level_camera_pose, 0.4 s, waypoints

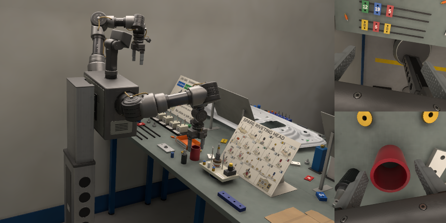R 230 893 2039, 0 100 0, 85 0 53, 78. L -157 499 2482, 0 100 0, 47 0 -88, 110. Base. Camera 961, 2 32 95, 100 -7 0
R558723760500600500585500553078 L461625871500600500547500412110 B500500500

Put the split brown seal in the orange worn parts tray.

R559701757498599517598499518078
